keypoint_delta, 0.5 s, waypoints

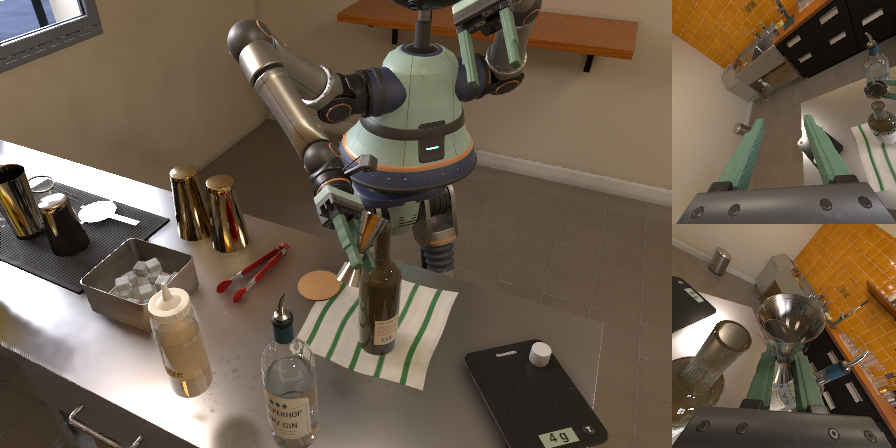R 31 552 617, 28 28 -92, -69 -60 -39, 18. L 224 291 742, 1 47 -88, -78 56 28, 52. Camera 821, -1 61 79, 100 2 0

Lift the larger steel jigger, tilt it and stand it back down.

R500500500487488493513511508 L500500500
